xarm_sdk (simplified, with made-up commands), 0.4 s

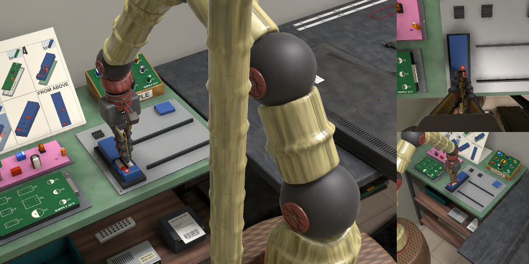R 600 212 66, 0 1 -100, 21 -98 -1, 0. Base. Camera -466 390 965, 74 -27 -62, -35 -94 -2
arm.set_servo_cartesian([600.3, 211.9, 65.8, -179.7, -0.3, 12.1])
arm.set_gripper_position(0)
base.move(0.0, 0.0, 0.0)

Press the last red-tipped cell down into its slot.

arm.set_servo_cartesian([599.9, 211.8, 55.2, -179.7, -0.3, 12.1])
